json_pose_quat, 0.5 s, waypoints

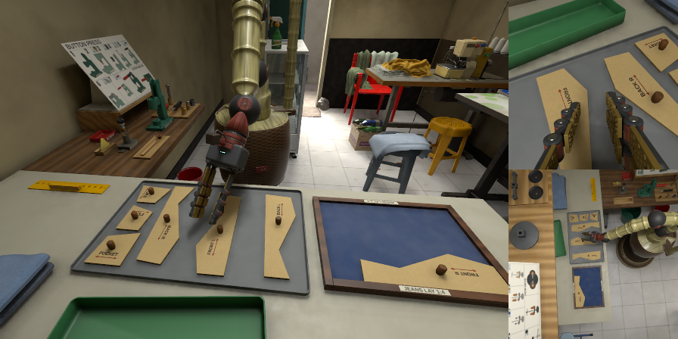R 629 -255 58, 53 -47 -71, -67 -75 0, 36. Camera 1080 -238 470, -81 19 -55, 23 97 -1
{"arm": {"position": [0.629, -0.255, 0.058], "rotation": [0.135, 0.864, -0.330, 0.356], "gripper": 0.036}}

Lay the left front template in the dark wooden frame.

{"arm": {"position": [0.636, -0.246, 0.042], "rotation": [0.135, 0.865, -0.330, 0.352]}}
